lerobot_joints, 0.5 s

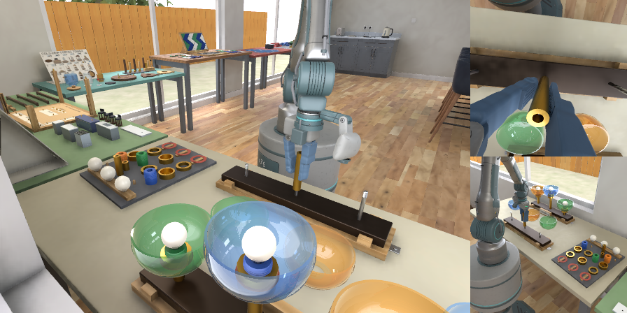R joints -53 16 128 -1 36 40, 274 322 118, 1 0 -100, -23 97 0, 21. Torso joints 119. Base. Camera 737 805 484, -43 -79 -44, -88 47 1
{"j1.pos": -53.0, "j2.pos": 15.6, "j3.pos": 128.1, "j4.pos": -0.5, "j5.pos": 36.0, "j6.pos": 39.8, "grip.pos": 23, "t1.pos": 119.3, "forward.pos": 0.0, "left.pos": 0.0, "turn_left.pos": 0.0}

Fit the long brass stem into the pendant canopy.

{"j1.pos": -53.0, "j2.pos": 18.4, "j3.pos": 129.0, "j4.pos": -0.6, "j5.pos": 32.1, "j6.pos": 40.0, "grip.pos": 13, "t1.pos": 119.1, "forward.pos": 0.0, "left.pos": 0.0, "turn_left.pos": 0.0}
